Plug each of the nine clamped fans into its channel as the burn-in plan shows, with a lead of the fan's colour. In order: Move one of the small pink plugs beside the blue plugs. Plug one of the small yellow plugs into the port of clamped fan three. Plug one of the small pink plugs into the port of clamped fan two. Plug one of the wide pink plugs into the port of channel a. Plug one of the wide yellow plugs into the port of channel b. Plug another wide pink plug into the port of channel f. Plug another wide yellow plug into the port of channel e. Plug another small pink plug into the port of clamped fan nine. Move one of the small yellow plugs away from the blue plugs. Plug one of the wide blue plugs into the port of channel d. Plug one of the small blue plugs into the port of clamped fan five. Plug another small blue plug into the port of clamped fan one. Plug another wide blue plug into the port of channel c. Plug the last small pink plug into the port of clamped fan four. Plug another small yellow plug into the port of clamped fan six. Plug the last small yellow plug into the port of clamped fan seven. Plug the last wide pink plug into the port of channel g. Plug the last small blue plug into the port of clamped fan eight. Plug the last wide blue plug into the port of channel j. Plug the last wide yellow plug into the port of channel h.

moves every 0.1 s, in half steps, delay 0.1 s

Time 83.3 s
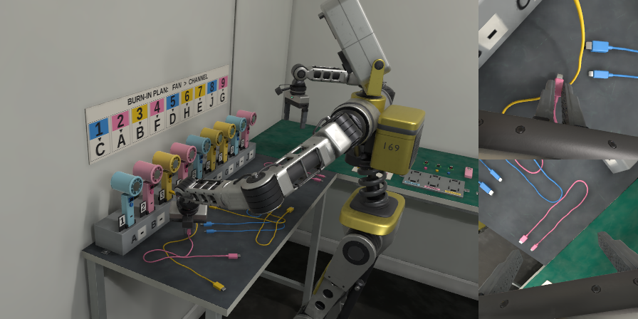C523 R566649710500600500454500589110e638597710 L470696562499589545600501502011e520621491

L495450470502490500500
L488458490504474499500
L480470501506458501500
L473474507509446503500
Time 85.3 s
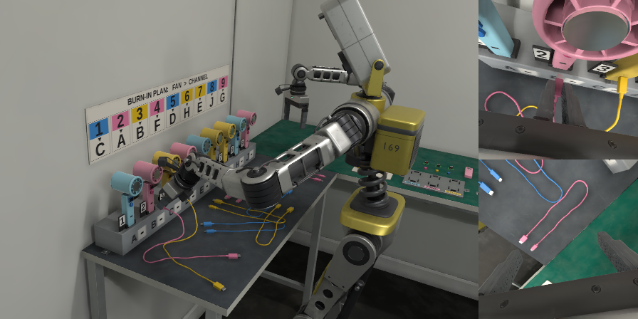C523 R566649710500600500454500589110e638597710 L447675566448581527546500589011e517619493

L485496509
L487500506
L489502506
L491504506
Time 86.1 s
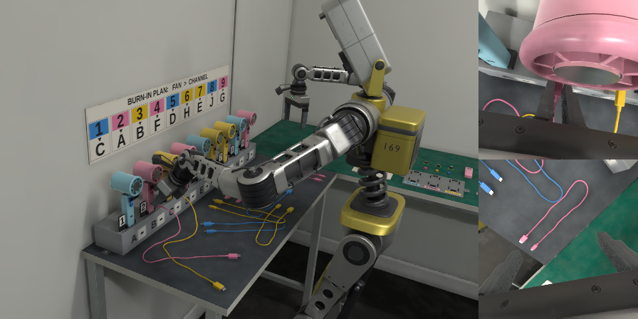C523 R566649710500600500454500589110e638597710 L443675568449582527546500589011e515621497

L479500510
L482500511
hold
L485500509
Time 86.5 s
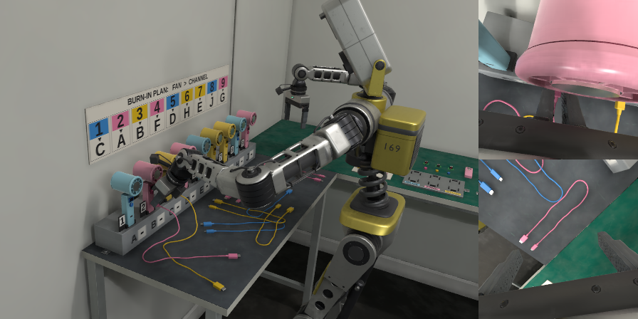C523 R566649710500600500454500589110e638597710 L442675568449582526546500589011e514622498

L491500506
L496500503
L500500500
L502500500
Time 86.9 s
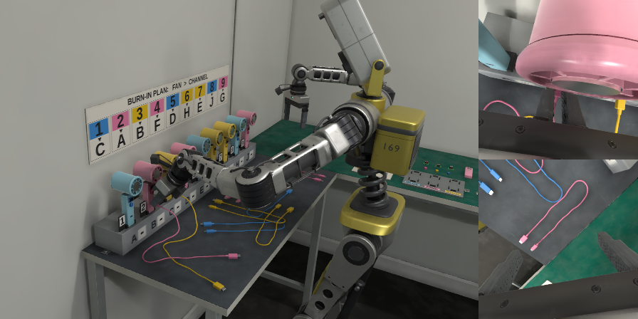C523 R566649710500600500454500589110e638597710 L442675568448581527546500589011e515622497

L502500500
hold
hold
L502500500500500500513
hold
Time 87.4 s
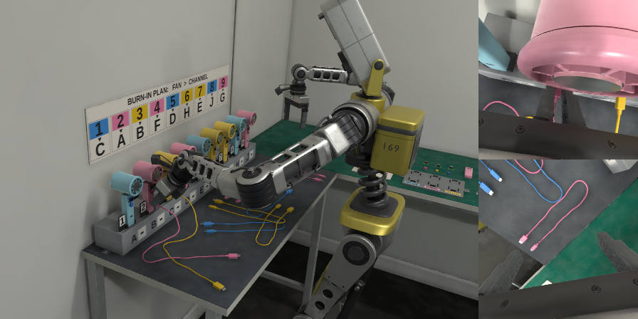C523 R566649710500600500454500589110e638597711 L442675568448581527546500589011e515622497

hold
hold
L504492497
L511478494
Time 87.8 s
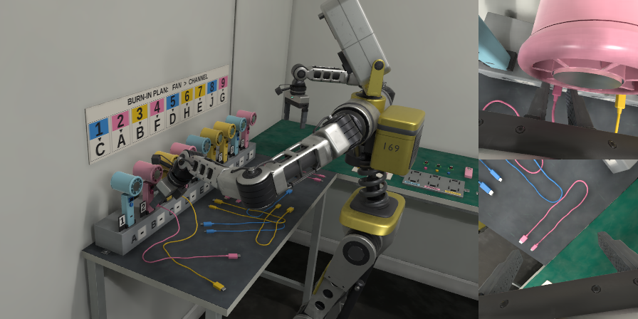C523 R566649710500600500454500589110e638597710 L443675568448581527546500589024e515621496

L521468490500506500500
L530466485500512498500
L536476484497526496518
L538496483497542496500
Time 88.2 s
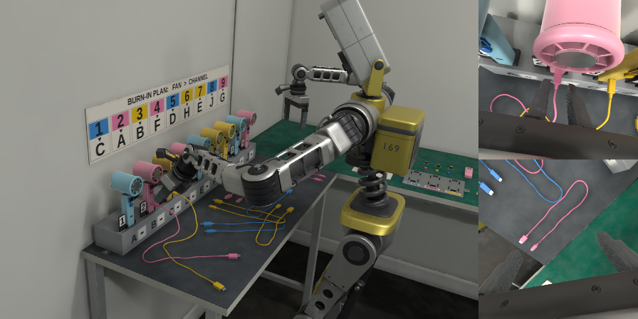C523 R566649710500600500454500589110e638597710 L449668565452582532555500583042e519616490

L541508481497554496500
L545512478495562495500
L547512478493566495500
L549510477493568497500
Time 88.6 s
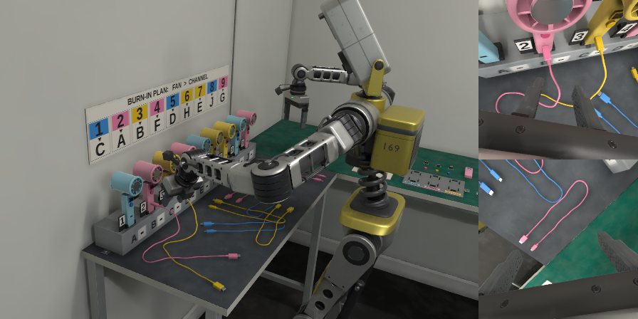C523 R566649710500600500454500589110e638597710 L459670560473584546586500551042e523611484

L549508477493568497500
L549506479493568497500
L547504480494566499500
L549502479494566501500
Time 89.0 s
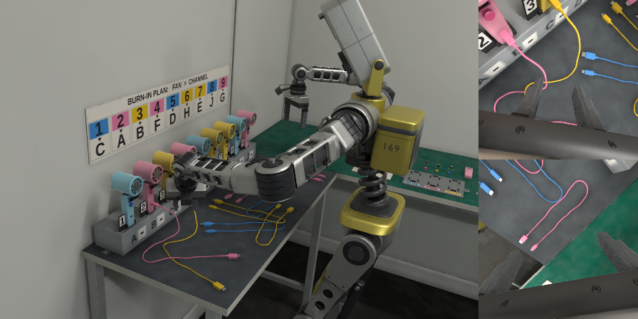C523 R566649710500600500454500589110e638597710 L469671555499587550600500502042e525610483

L549502479492568501500
L549502477492566501500
L547506478492566501500
L549514479494566503500
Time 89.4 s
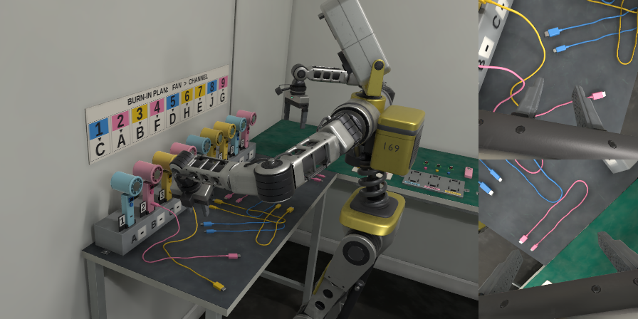C523 R566649710500600500454500589110e638597710 L479672551519589541591500459042e524610484

L549522479495566505500
L549530477495566505500e495502505
L547538478495566505500
L547546478495566507500
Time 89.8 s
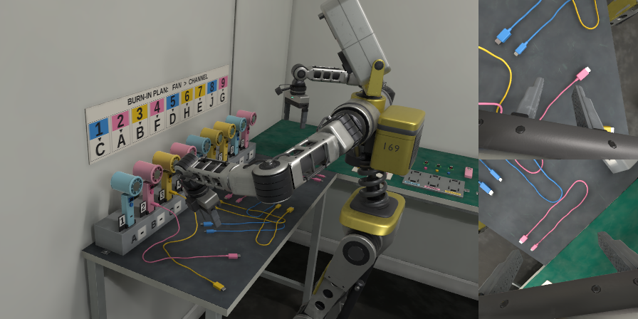C523 R566649710500600500454500589110e638597710 L491678546534592522554500416042e523611485

L547550480497562505500
L542544483499556504500
L532536486499544504500
L521524490499530504500
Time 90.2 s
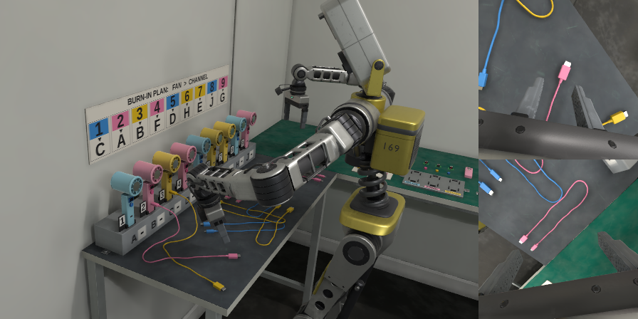C523 R566649710500600500454500589110e638597710 L500688542536593505514500401042e523614485

L513514494500516502500
L504506497500506500500
hold
hold
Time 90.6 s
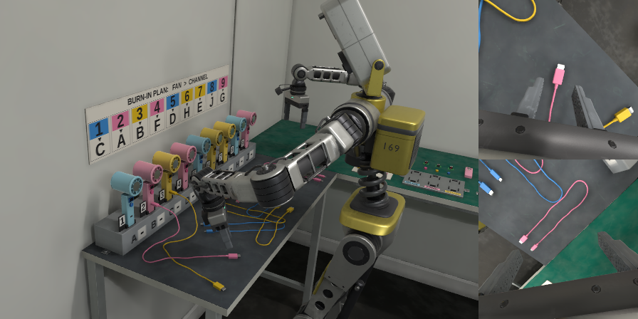C523 R566649710500600500454500589110e638597710 L502690541535593502506500400042e523614485

hold
L506512499501500494485
L512528500502502486500
L516538499501502480500
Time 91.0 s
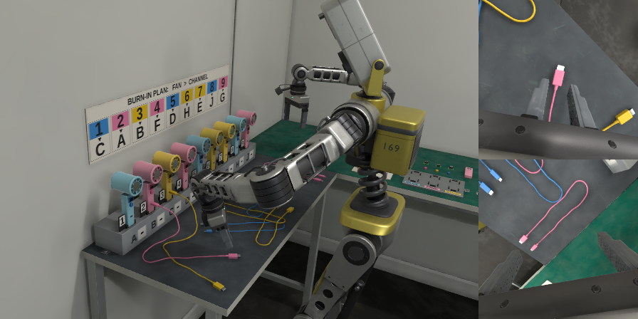C523 R566649710500600500454500589110e638597710 L503693541540591503506500400027e523617487

L516542499501502480500
L512538500500502488500
L506530501501502496500
L502516500
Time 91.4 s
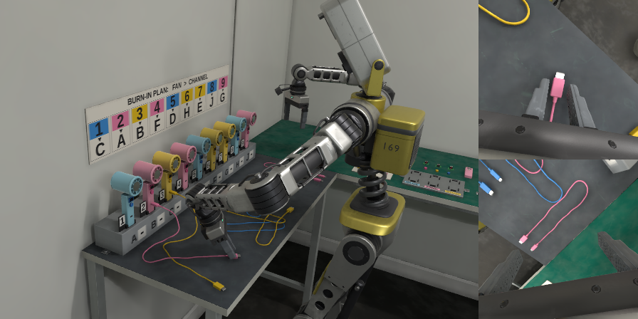C523 R566649710500600500454500589110e638597710 L506701541550587502505500400027e521622490

L500504498500500500500
L500502498
L500502500500500500473
hold
hold
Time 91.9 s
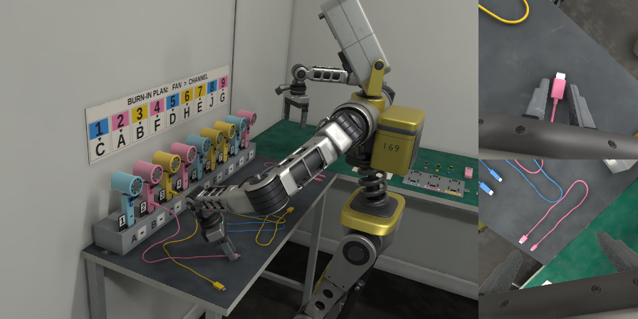C523 R566649710500600500454500589110e638597710 L506701541550587502504500400016e521622491

hold
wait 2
L498484500
L494464501500498500500
L488454500500490500500
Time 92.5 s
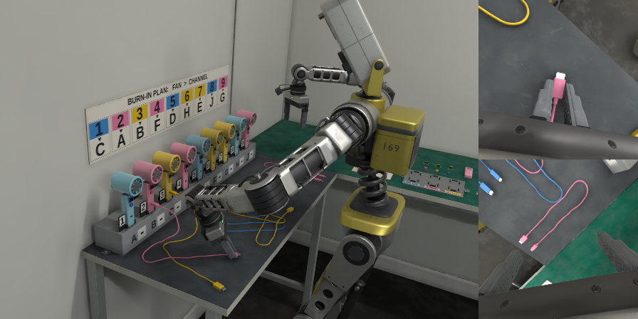C523 R566649710500600500454500589110e638597710 L505698541550587503505500400016e521621490

L482456501500480500500
L470460503500462500500
L462466504500448500500
L456468505500440500500
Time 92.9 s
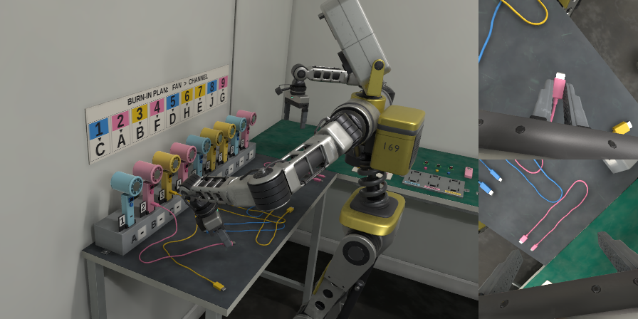C523 R566649710500600500454500589110e638597710 L500690541548587513526500404016e522617487

L454468506500436500500
L452472506500436502500
L452478504500436502500
L452482504500436500500
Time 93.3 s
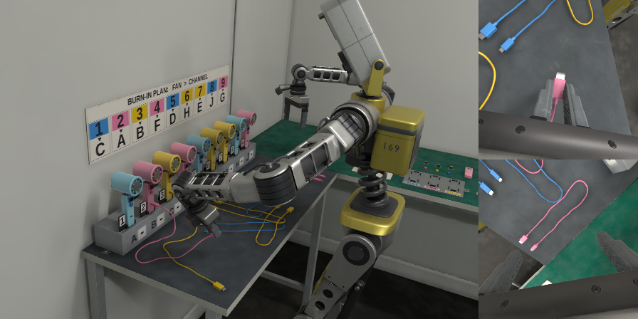C523 R566649710500600500454500589110e638597710 L490683543536587534568500427016e525613484

L452488506500436500500
L452492506500436500500
L452496506500436502500
L452500506500436502500
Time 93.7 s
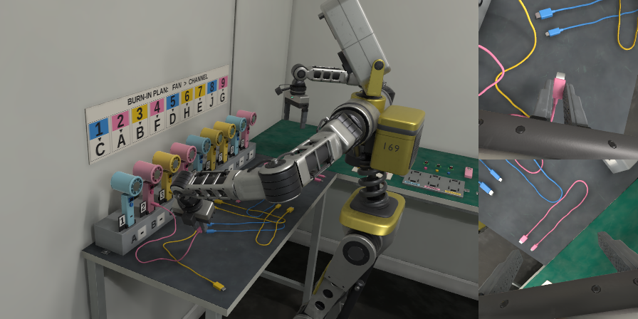C523 R566649710500600500454500589110e638597710 L478681544512587547597500475016e528608481

L454502506500436500500
L454504504500434500500
L454506506500434500500
L452512506500436500500
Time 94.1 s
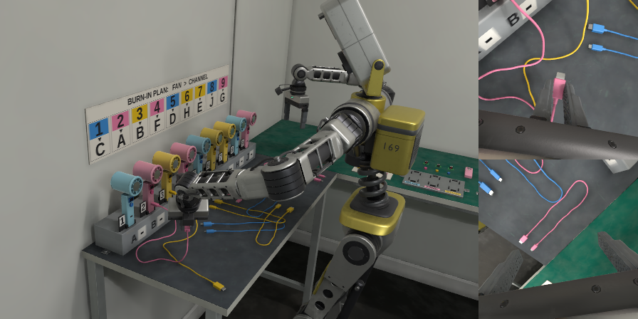C523 R566649710500600500454500589110e638597710 L467682545488587547597500524016e528607480

L452516506500436500500
L452520506500434500500e482512515
L455524508500434500500e481522519
L454524506500438500500e481530521
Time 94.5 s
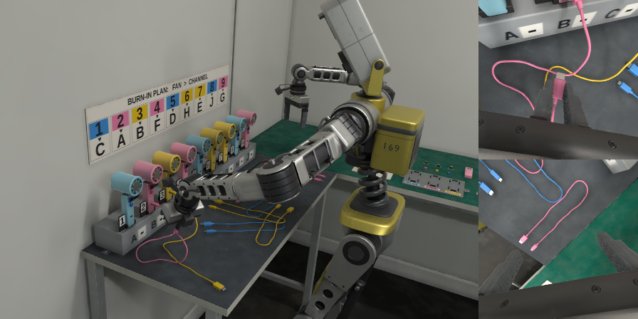C523 R566649710500600500454500589110e638597710 L457686547467587536574500567016e525611483

L458528503500442500500
L455522510500454500500
L456520514500470500500
L460520515500486500500
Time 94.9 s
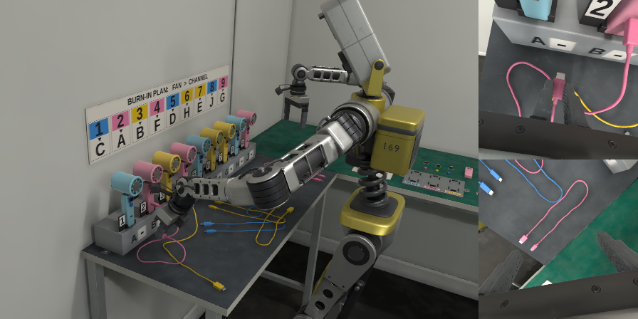C523 R566649710500600500454500589110e638597710 L447691549457587523547500588016e520619490

L466516516
L481508509
L494502503
hold
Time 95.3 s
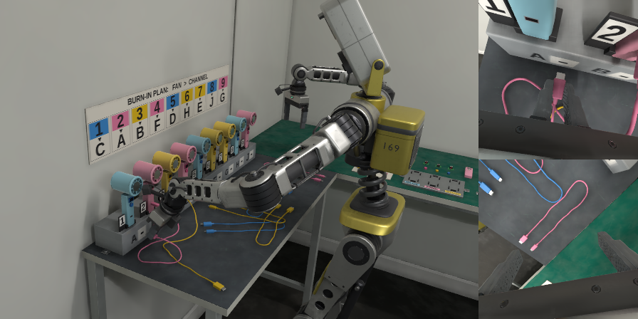C523 R566649710500600500454500589110e638597710 L442693551457587522546500589016e518622494

hold
L494500503
L491500506500500502500
L489500506
L489500504
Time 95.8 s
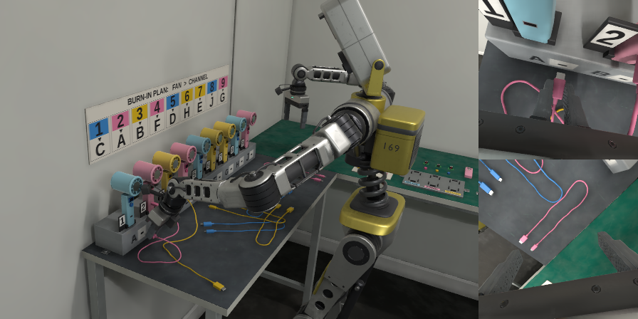C523 R566649710500600500454500589110e638597711 L441694552456587522546500589016e517623495

L489502504
L489504506
L489502506
L489500504
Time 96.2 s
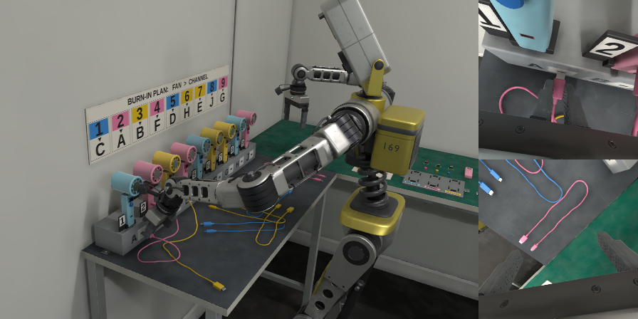C523 R566649710500600500454500589110e638597710 L438694553456587522546500589016e516624498

L487500506502500502500
L483498509
L481498509
L481498509
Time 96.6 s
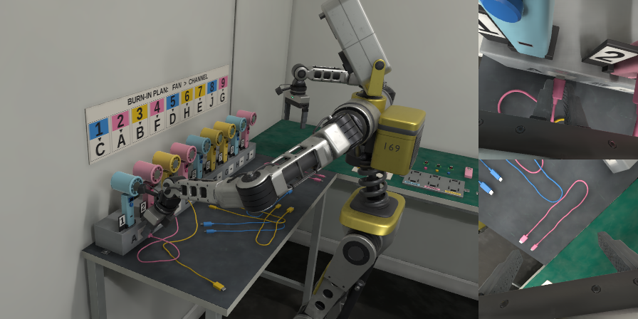C523 R566649710500600500454500589110e638597710 L438694554457587522546500589016e515625499

L483498509
L489498504
L494498503
L500498500
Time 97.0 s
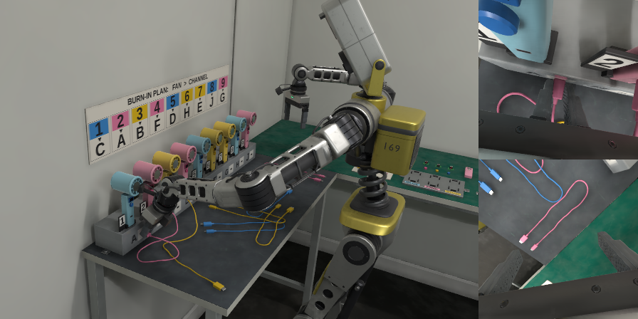C523 R566649710500600500454500589110e638597710 L437694554457587522546500589016e515625499

L502500498
L504500497
L506500497
hold
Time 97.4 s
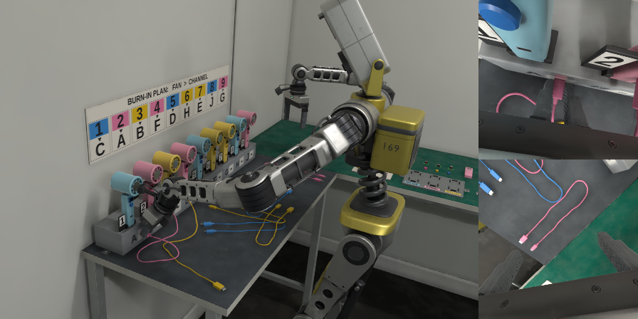C523 R566649710500600500454500589110e638597710 L437694554455587523546500589016e515625499

hold
L500498500500500500500
hold
hold
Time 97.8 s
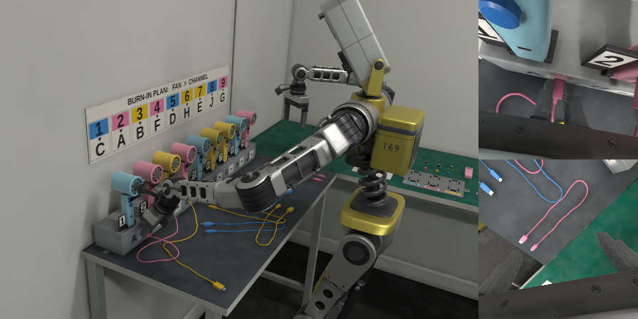C523 R566649710500600500454500589110e638597710 L437694554455586523546500589016e515625499

hold
L500500500
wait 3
L500500500500500500513
hold
hold
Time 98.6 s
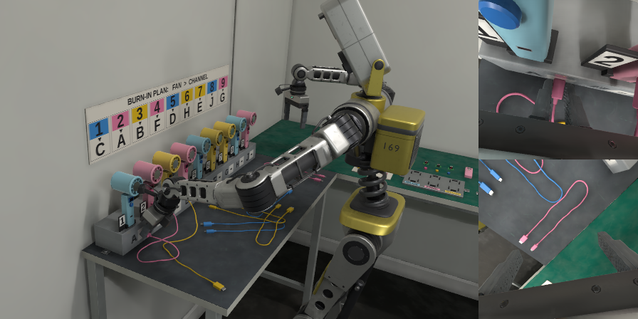C523 R566649710500600500454500589110e638597710 L437694554455586523546500589029e515625499

L506490497
L515476493
L524466486500494500500
L531462480500486498500
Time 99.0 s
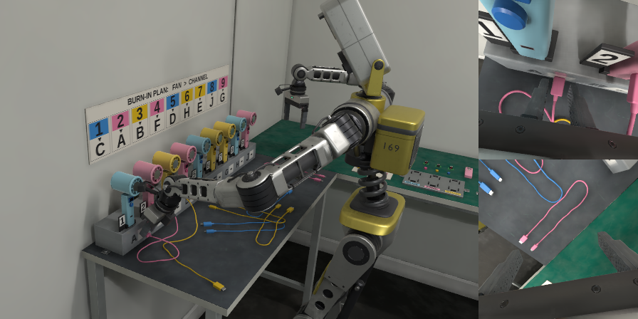C523 R566649710500600500454500589110e638597710 L439691553455586523545500589029e517622495

L526470483500486498500
L511486492e512510490
L502498500e514532500
Le513536504
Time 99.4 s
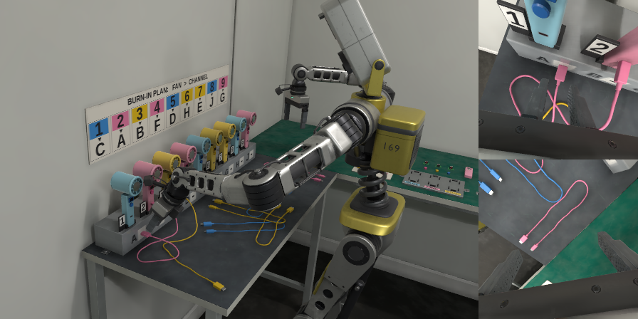C523 R566649710500600500454500589110e638597710 L443685550454587519538500592029e520623492

Le513536506
Le514538508
Le514540510
Le516544513
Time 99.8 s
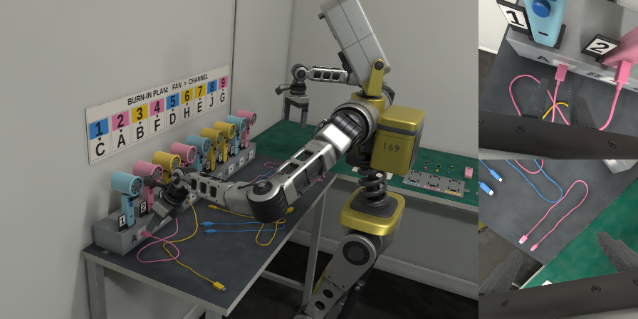C523 R566649710500600500454500589110e638597711 L443685550454587520538500592029e523631493

Le517546517
Le518548521
Le519550527
Le520550531
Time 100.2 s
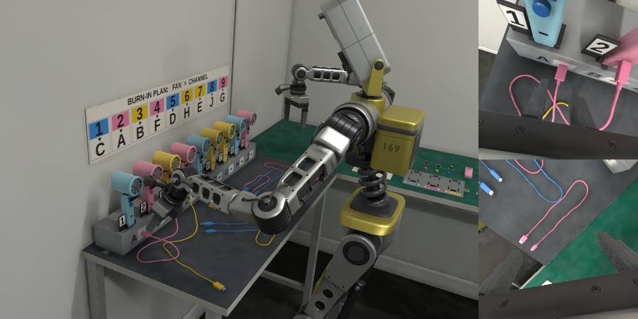C523 R566649710500600500454500589110e638597710 L443685550454587520539499592029e526639496

Le519550537
L500502498e517548542
Le516546546
L500500500e515544550
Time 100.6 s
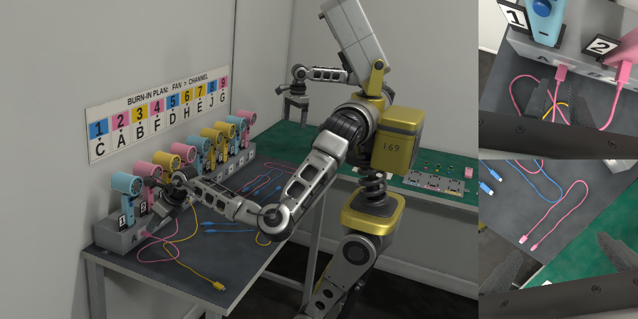C523 R566649710500600500454500589110e638597711 L443686550454587520539499592029e531653507

Le513540555
Le512534559
L500500500498498500500e510530561
Le509526563
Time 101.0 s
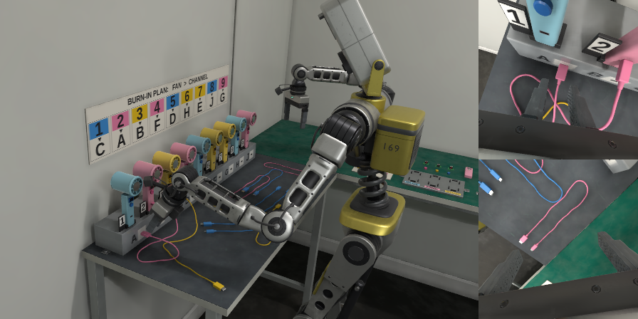C523 R566649710500600500454500589110e638597710 L443685550454587520539499592029e534660520

Le507522566
L500500500500500500500e505516566
Le504512568
Le502506569
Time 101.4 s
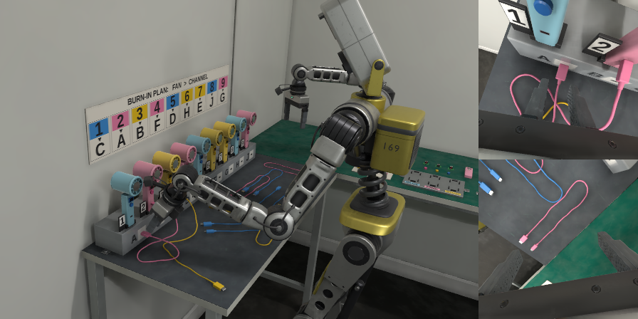C523 R566649710500600500454500589110e638597710 L443685550454587520538499592029e535664534

Le499502567
Le497496567
L500500500500498500513e497492567
L511498492500484498500e508496558
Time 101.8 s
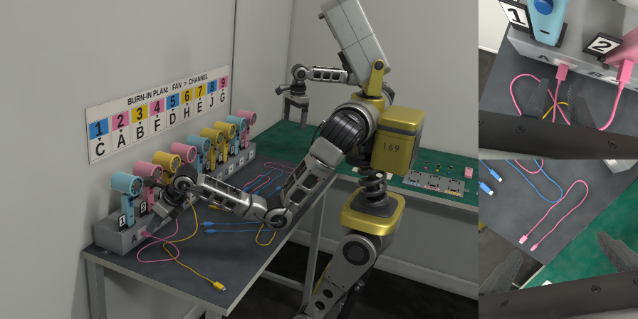C523 R566649710500600500454500589110e638597710 L443685550454587520538499592029e535664549

L529492477497460496500e524504545
L541486467497442496500
L545484464499434496500
L544486462499432496500
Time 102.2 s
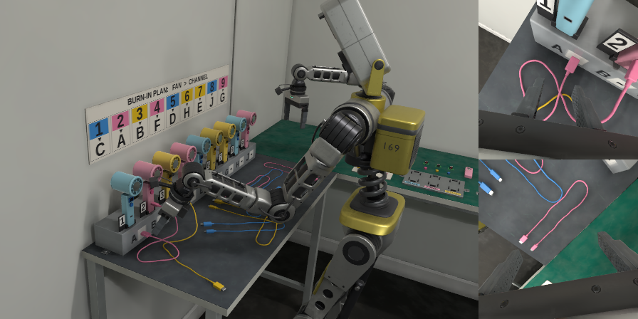C523 R566649710500600500454500589110e638597710 L448684546452588507513500599042e539664556

L546488460499432496500
L546492462501432496500
L546494462501432496500
L546496462501432496500
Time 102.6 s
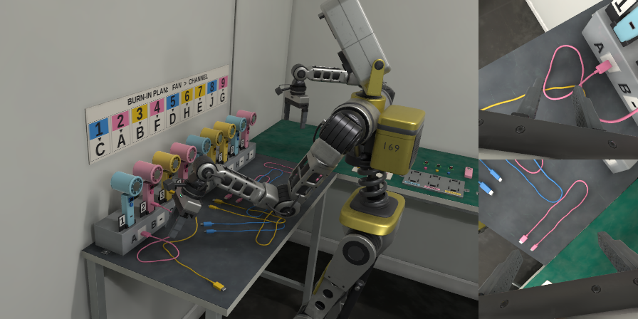C523 R566649710500600500454500589110e638597710 L459681537457589483462499592042e544664564

L544496462501432496500
L544498462501434496500
L544502462502434498500
L546504462504432497500
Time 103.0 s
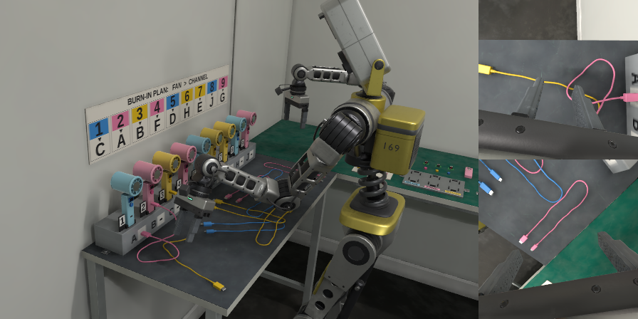C523 R566649710500600500454500589110e638597710 L469680529474590466421500561042e544662570

L546506462504432497500
L546510462504434499500
L546516462504434499500
L544520462504434499500
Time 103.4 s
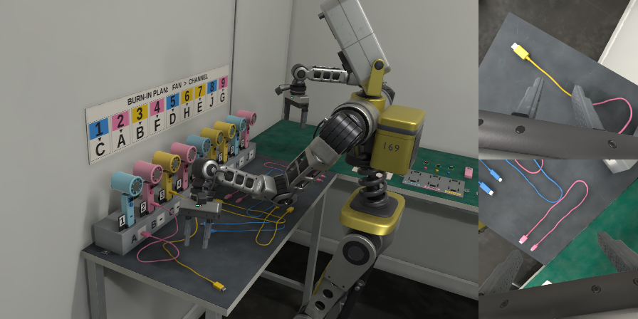C523 R566649710500600500454500589110e638597710 L480682519497592461400500507042e540659572

L544524462504434499500e480490499
L543524464502438502500
L539522469502442502500
L532516474502454502500
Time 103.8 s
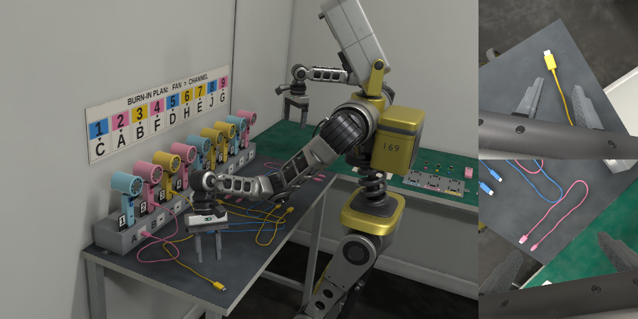C523 R566649710500600500454500589110e638597710 L490688511515593467409500459042e536657570

L521512482502470500500
L510506490500484500500
L504502497500494500500
hold
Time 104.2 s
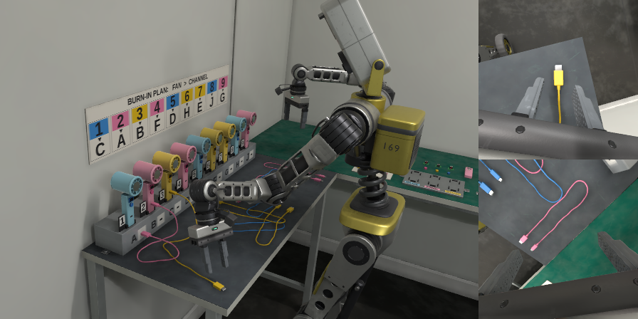C523 R566649710500600500454500589110e638597710 L494690507521593471419500441042e535657569

hold
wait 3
L502500498
hold
hold
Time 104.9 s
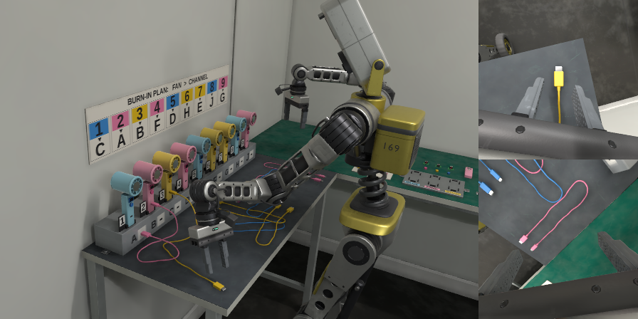C523 R566649710500600500454500589110e638597710 L494690507521594472419500441042e535657569

L500502500498500500489
L501514496493498497500
L503528493488498492500
L504538489484498489500
